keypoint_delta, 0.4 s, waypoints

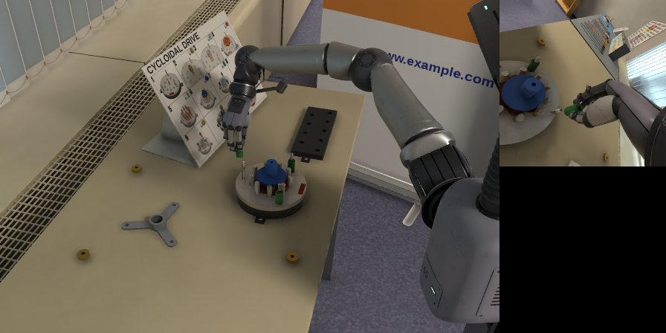R -27 763 1073, 0 100 0, -38 0 -93, 11, tips 13 26 105, 20 49 106, 5 50 106, -8 35 50. Base. Camera 903, 0 61 79, 100 0 0

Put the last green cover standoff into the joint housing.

R508502498495500490506500509t500506498i499497499m500497499r500500500 B500500500
